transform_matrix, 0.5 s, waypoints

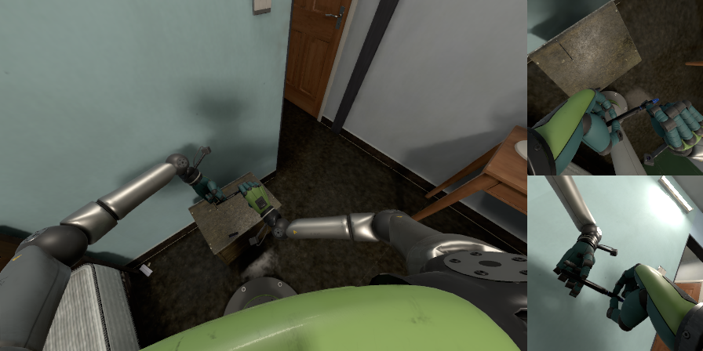R 504 -24 347, 84 38 -38, 31 22 92, 0, tips 18 35 107, 19 55 109, 7 43 74, -10 40 66, -21 39 59. L 470 40 332, -75 -56 -35, -45 4 89, 0, tips 18 -37 107, 19 -56 108, 6 -45 62, -10 -43 56, -22 -42 51. Camera 121 -19 949, 57 -15 -81, -25 -97 0
right matrix: -0.436 0.311 0.845 0.504 0.897 0.224 0.380 -0.024 -0.071 0.924 -0.377 0.347; gripper: 0.000; thumb: 0.018 0.035 0.107; index: 0.019 0.055 0.109; middle: 0.007 0.043 0.074; ring: -0.010 0.040 0.066; little: -0.021 0.039 0.059
left matrix: 0.483 -0.451 -0.751 0.470 -0.829 0.040 -0.557 0.040 0.282 0.892 -0.355 0.332; gripper: 0.000; thumb: 0.018 -0.037 0.107; index: 0.019 -0.056 0.108; middle: 0.006 -0.045 0.062; ring: -0.010 -0.043 0.056; little: -0.022 -0.042 0.051

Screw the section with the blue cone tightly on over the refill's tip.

right matrix: -0.466 0.642 0.609 0.503 0.882 0.285 0.375 -0.025 0.067 0.712 -0.699 0.344; thumb: 0.019 0.048 0.099; index: 0.021 0.043 0.100; middle: 0.007 0.043 0.070; ring: -0.010 0.040 0.062; little: -0.020 0.040 0.056
left matrix: 0.453 -0.743 -0.492 0.473 -0.804 -0.102 -0.586 0.040 0.385 0.661 -0.644 0.330; thumb: 0.019 -0.043 0.105; index: 0.020 -0.049 0.103; middle: 0.006 -0.045 0.063; ring: -0.010 -0.043 0.055
